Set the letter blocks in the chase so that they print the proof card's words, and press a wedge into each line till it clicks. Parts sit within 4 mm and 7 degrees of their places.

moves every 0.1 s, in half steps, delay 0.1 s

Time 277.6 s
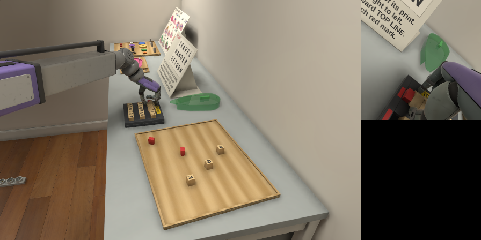C532 R471631500493600499597507522011t515526622i515569623m506536587r491531578l482532570e439575468

Rt501505498i501494499m500499498r500500498l501500499
Rt501506498i501493499m500498496r500499496l501499496
Rt501507498i501492499l502499496
Rm500498496r500499496l501499496
Rt500505499m501498496r500499496l501499496
Rm501499496r500499496
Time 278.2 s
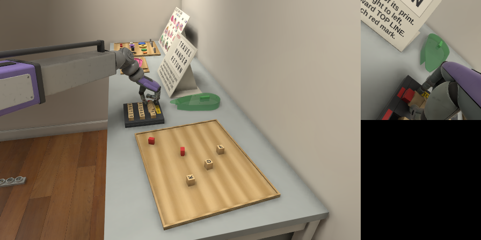C532 R471631500493600499597507522006t515529621i515566623m506534581r492530574l483531565e439574468

Rm500499496r500499496l501500497
hold
Rm500500497r500500497
hold
R497500497502500494500
R495498496503500484500m500500499r500500497
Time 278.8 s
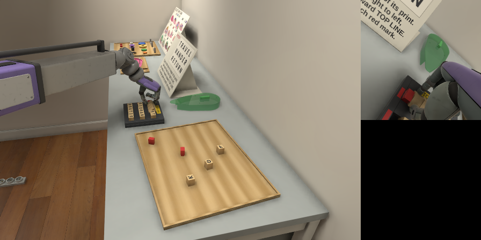C532 R471631500495600499597505522006t515529621i515566623m507533576r492529570l483531561e438575468

R492496497505500479500
R492496497506500477500
R494496498505500479500
R497498497505500479500t501505499i501494499
R495498496505500479500
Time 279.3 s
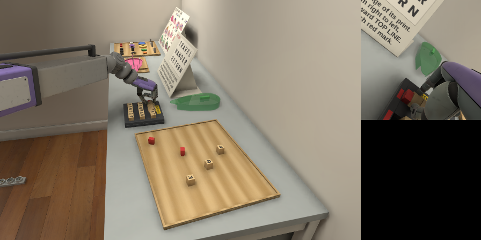C532 R470630500514599503597486522002t515531621i516563622m507533576r492529569l483531561e430579465

R495498496505500479500t500505499
R497498497503500484500t500506499
R499498497i500495499
hold
R501500498501500498500i501494499
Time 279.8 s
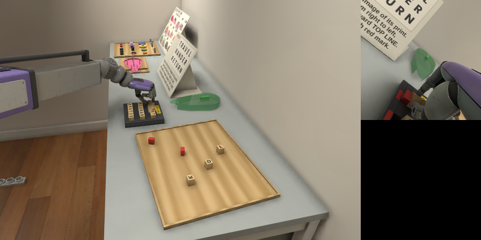C532 R470629500524597506594475522000t515533621i516561622m507533576r492529569l483531561e425582464

hold
hold
R501500498t500503499i500497499r500500499
R501498498499500502500t500501500i500499500l501500500
R502498501498500506500t500499500i500501500r499500500l500500499
R502498501499500510500r499500500l499500500
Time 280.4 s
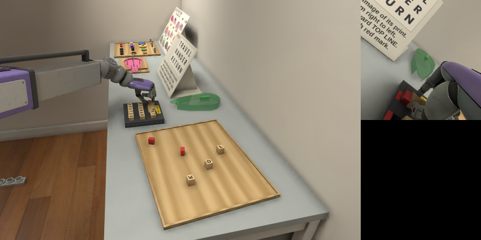C532 R470629500523597505595477522000t515532621i516561622m507533576r492529569l483531561e426581464

R504500499497500516500t500498500i500502500r500500499l500500501
R506500500495500520500r501500500l500500501
R506502500494500523500t500496500i499504501
R506504500496500524500t500492500i499509500m500501504r500501503l500500504
R507504498497500520500t500491500i499510500m500502507r499501504l500501506
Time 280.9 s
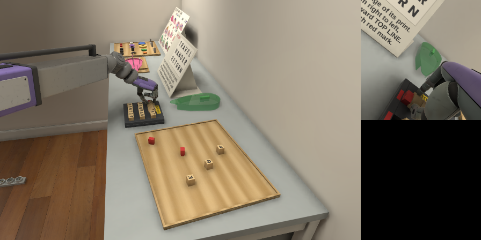C532 R471630501506600501597494522007t515528621i515566623m507533576r492529570l482531562e433577467

R507502498497500516500t500491500i499508500m500502507r499502505l500501505
R503500499t500497501i500501500m499502507r499501503l500502504
R501498498499500504500t500502501i500498500m499501503r500501503l500501502
Rt500504501m500501503r500500502l500501502
Rt500504500r500500502l500500502
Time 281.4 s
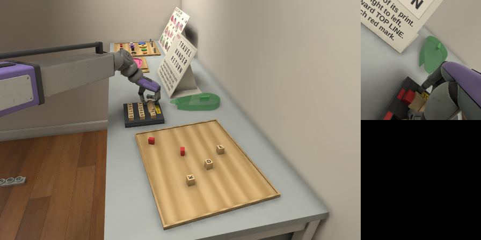C532 R471631501498600499597502522016t515523622i515571623m506536585r492531576l482532567e437576468

Rr500500502l500500503
hold
hold
Rt500502500i500495500
Rt500505500i501492499
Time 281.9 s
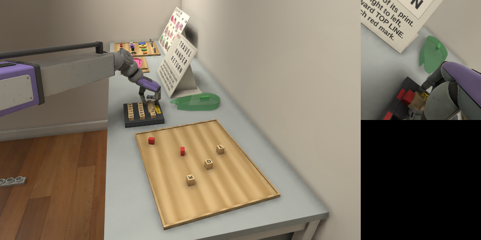C532 R471631501498600499597502522013t515525622i515570623m507536586r492531578l482532570e437576468

hold
Rt500500499
Rt500499500i500499500
Ri500501500
hold
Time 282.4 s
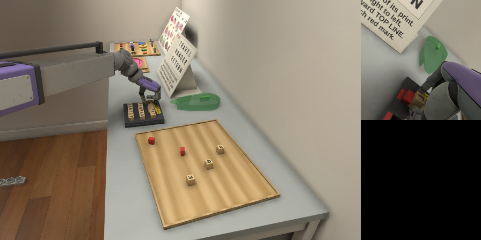C532 R471631501498600499597502522009t515526622i516563622m507536586r492531578l482532570e437576468

Ri500499500
Ri500501500
hold
Ri500498500
Ri500496499
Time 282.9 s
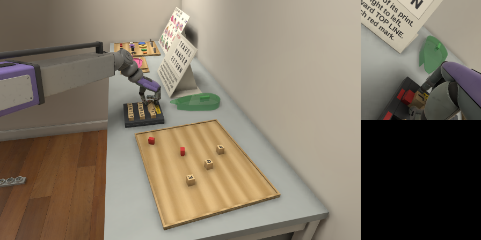C532 R471631501498600499597502522009t515526622i516564622m507536586r492531578l482532570e437576468

Ri500495499
hold
Ri499503501
hold
Ri500501500
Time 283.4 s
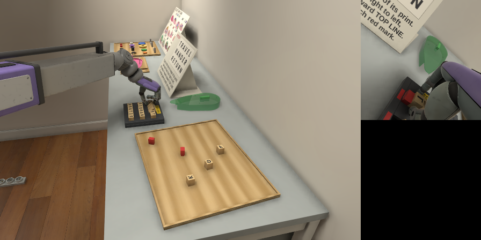C532 R471631501498600499597502522008t515526622i516562622m507536586r492531578l482532570e437576468

Ri500496499
Ri500497500
Ri500502501
hold
Ri500499500
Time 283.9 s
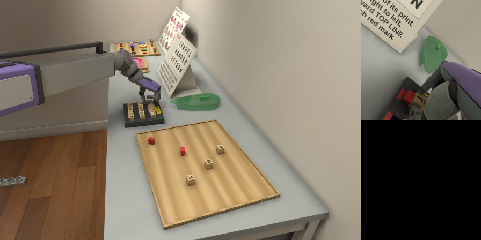C532 R471631501498600499597502522009t515526622i516563622m507536586r492531578l482532570e437576468

Ri500496499
Ri500495499
hold
Rt501504499i500501500
Rt501509498i500497500m500499498r500499497l501500499
Rm500498496r500499496l501499496
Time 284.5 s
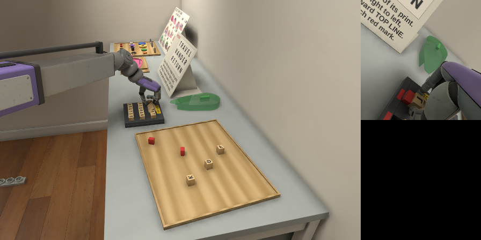C532 R471631501498600499597502522006t515526622i516560622m507536586r492531578l482532570e437576468

Rt501507498i501496499m500498496r500499496
Rt500506499m500498496r500499496l501499496
Ri501495499m500498496r500499496l501500496
Rm500499496r500499496
Rm500499496r500499496l501500497
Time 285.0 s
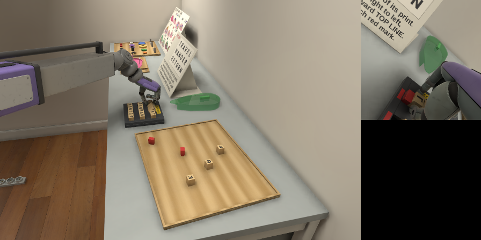C532 R471631501498600499597502522003t515528622i516560622m507533580r492530572l483531564e437576468

hold
Ri500497499m500500497r500500497
hold
hold
R499494497
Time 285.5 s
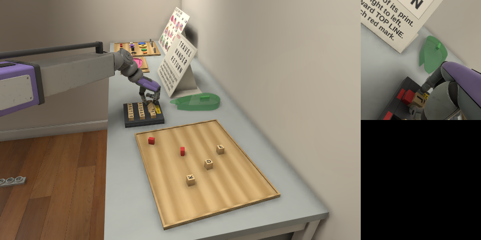C532 R471631501498600499597502522003t515528622i516559622m507533576r492529569l483531561e437576468

R499490497
R499484497
R499478497
R499472497
R499468497
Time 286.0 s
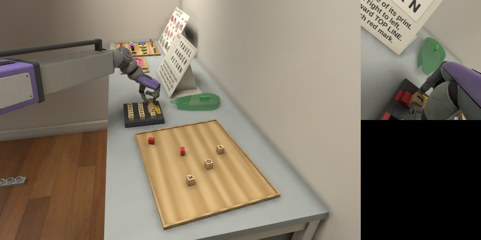C532 R471627501498600499597502522003t515528622i516560622m507533576r492529569l483531561e437572468

R499462497
R501466498
R501480498
hold
hold
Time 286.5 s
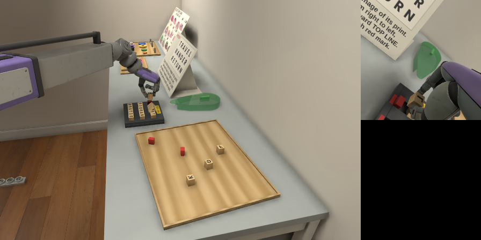C532 R471621501498600499597502522003t515528622i516560622m507533576r492529569l483531561e437567467

R510492478501504498500
R524484455501508496500
R540474427503514497500
R551470407502518494500
R556476392502520494500
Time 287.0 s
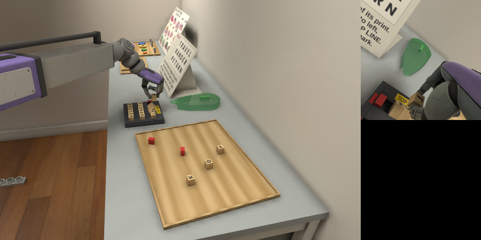C532 R477618490500600501599500515003t515528622i516560622m507533576r492529569l483531561e440565461

R560486385502522494500
R563504384501524492500
R561524390499522491500
R555544400498520493500
R546554414500518494500
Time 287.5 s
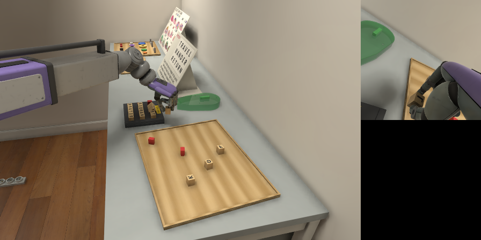C532 R495621460507600501600493494003t515528622i516560622m507533576r492529569l483531561e451568435

R533554441499514496500
R518546466499508497500
R507532486499504497500
R500520494501502498500
R499512497
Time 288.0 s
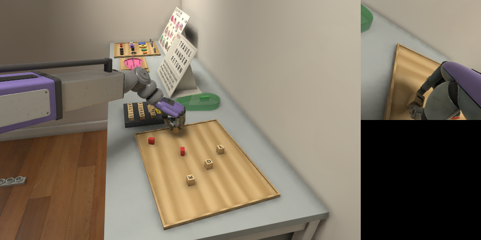C532 R500631451509600501599491487003t515528622i516560622m507533576r492529569l483531561e454578430

R499506497
R501502498
hold
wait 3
Rt501504499r500500498
Rt500501500i500499500r500500499
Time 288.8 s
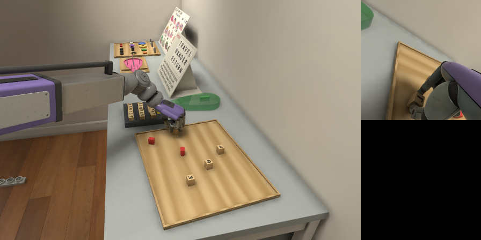C532 R500633451509600501599491487003t515528622i516560622m507533576r492529569l483531561e454579430

Rt500499500i500501500r500500501
Rr500500501
Rt500499500i500501500
Rt500499500i500501500r500500499
Rt500498500i500502500
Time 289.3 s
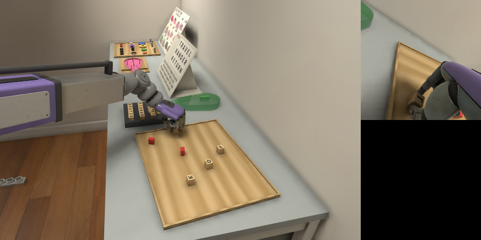C532 R500633451509600501599491487005t514527622i516561622m507533576r492529570l483531561e454579430

Ri500502500
Rt500497500i499505501m500501504r499501503l500500503
Rt500499500i499505501m500502508r499501506l500500505
R499496497i499505501r499501507
R499486497i500503500m499502507l500500504
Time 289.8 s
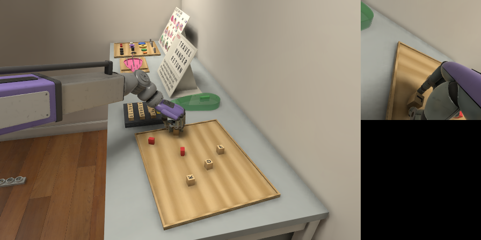C532 R500633451509600501599491487011t514524622i515567623m507534581r492530574l483531565e454579430

R499474497m500501503r500501503
R499464497t501500500i500501500m500501503l499502504
R498458499i500501500
R497452503500498500500
R491450514499496502500
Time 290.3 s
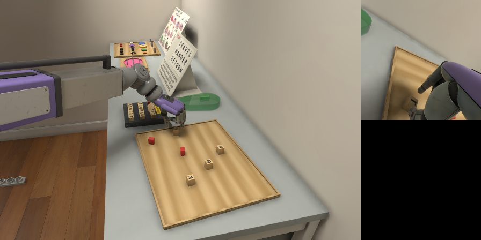C532 R499625452509600501599491487013t515525622i515570623m507536586r491531578l482532570e453572430

R475454542499490504500l500500501
R456460572500482506500
R444472591500478506500
R439482599500478506500
R437498605500478506500
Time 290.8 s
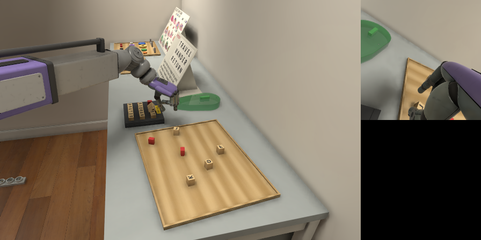C532 R489616468505600501600495500013t515525622i515570623m507536587r491531578l482532570e446564444

R438510601499476508500
R442522594499478508500
R449530582500480506500
R462534561501484504500
R477532537501490504500
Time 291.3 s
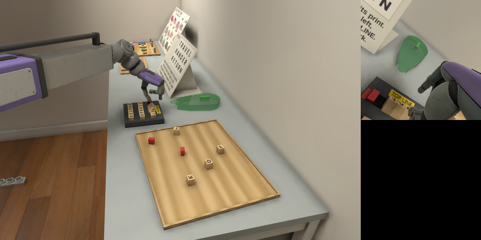C532 R474621492500600499598500519013t515524622i515570623m507536587r491531578l482532570e438568461

R489520513501496503500
hold
hold
R501496498
hold
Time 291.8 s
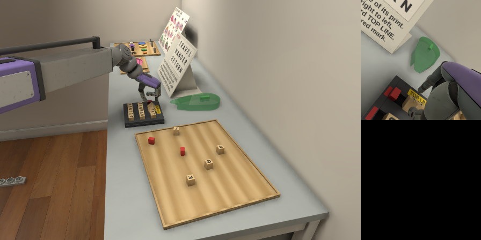C532 R472625496498600500597502522013t515524622i515570623m507536587r491531578l482532570e438570463

hold
R499510497
R501522498
R503524499
R503520499
R503514499
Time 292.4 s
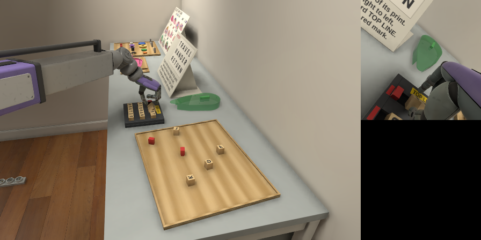C532 R472628496498600500598502522013t515524622i515570623m507536587r491531578l482532570e438573463

R503508499
R503504499
hold
hold
Rt500501499
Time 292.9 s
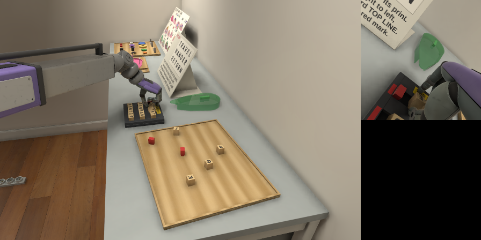C532 R473631496498600500598502522014t515524622i515570623m507536587r491531578l482532570e438576463

hold
R499498497i500494499
R497496497i501492499
R497496497t500500501i500494499
Rt500499500i500499500
R499498497
hold
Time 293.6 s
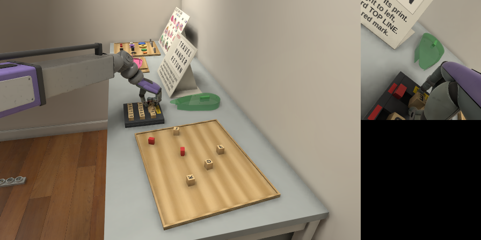C532 R472631496498600500598502522010t515524622i516563622m507536587r491531578l482532570e438576463

Ri500499500
Ri500497499
hold
Ri500498500
Ri500503501
